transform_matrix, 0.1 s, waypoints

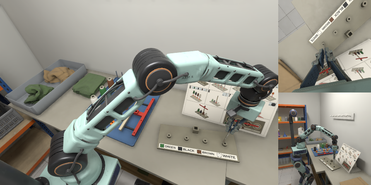R 355 -531 152, 0 1 -100, 44 90 1, 6. Base. Camera -94 -318 757, 67 29 -68, 29 -95 -11
matrix: -0.897 0.443 0.004 0.355 0.443 0.896 0.010 -0.531 0.001 0.011 -1.000 0.152; gripper: 0.006
base: 0.000 0.000 0.000

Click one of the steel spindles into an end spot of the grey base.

matrix: -0.897 0.442 0.003 0.354 0.442 0.897 0.002 -0.534 -0.002 0.003 -1.000 0.147; gripper: 0.000
